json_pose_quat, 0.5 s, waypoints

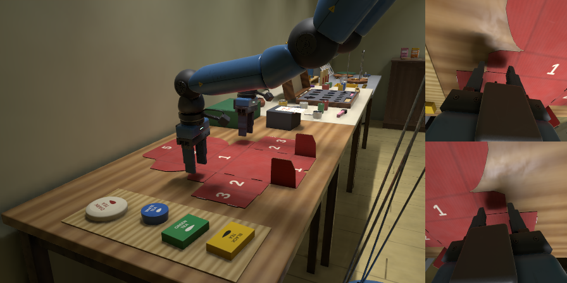R 585 -178 45, -1 8 -100, 1 -100 -8, 50. L 582 171 44, -1 -8 -100, 1 -100 8, 50. Base. Camera 119 913 396, 46 -83 -31, -88 -48 -2
{"right": {"position": [0.585, -0.178, 0.045], "rotation": [0.040, -0.999, -0.006, 0.003], "gripper": 0.050}, "left": {"position": [0.582, 0.171, 0.044], "rotation": [0.040, 0.999, 0.005, -0.003], "gripper": 0.050}, "base": [0.000, 0.000, 0.000]}

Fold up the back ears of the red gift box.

{"right": {"position": [0.584, -0.178, 0.045], "rotation": [0.039, -0.999, -0.006, 0.000]}, "left": {"position": [0.580, 0.170, 0.044], "rotation": [0.040, 0.999, 0.005, 0.000]}}
